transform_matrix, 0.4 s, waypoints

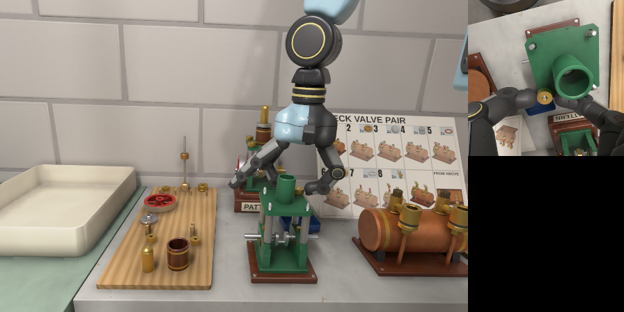R 478 348 147, 0 0 -100, -9 100 0, 23, tips 0 -25 158, 30 124 157, 0 22 160, -30 125 157. Base. Camera -63 310 376, 91 29 -29, 32 -95 4
matrix: -0.996 -0.092 0.003 0.478 -0.092 0.996 0.000 0.348 -0.003 0.000 -1.000 0.147; gripper: 0.023; thumb: 0.000 -0.025 0.158; index: 0.030 0.124 0.157; middle: 0.000 0.022 0.160; ring: -0.030 0.125 0.157
base: 0.000 0.000 0.000

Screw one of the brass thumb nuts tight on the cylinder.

matrix: -0.996 -0.087 0.003 0.478 -0.087 0.996 0.000 0.347 -0.003 0.000 -1.000 0.147; gripper: 0.018; thumb: 0.000 -0.021 0.157; middle: 0.000 0.019 0.160; ring: -0.030 0.124 0.157
